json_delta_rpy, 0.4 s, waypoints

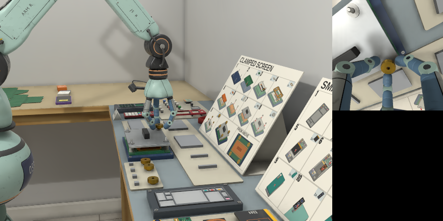R 463 50 61, 0 0 -100, 87 50 0, 31, tips 0 -23 147, 20 12 147, -20 12 147. Base. Camera 250 -1191 410, 18 95 -24, 98 -19 -1

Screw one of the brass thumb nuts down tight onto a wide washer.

{"arm": {"position": {"x": 0.0, "y": 0.1, "z": -0.1}, "rotation": {"roll": 0.0, "pitch": -0.1, "yaw": 54.8}, "grip": 0.21, "thumb": {"thumb_x": 0.0, "thumb_y": -0.1, "thumb_z": 0.0}, "index": {"index_x": -0.6, "index_y": -0.5, "index_z": 0.0}, "middle": {"middle_x": 0.0, "middle_y": -0.8, "middle_z": -0.1}}, "base": {"forward": 0.2, "left": 0.3, "turn_left": 0.0}}
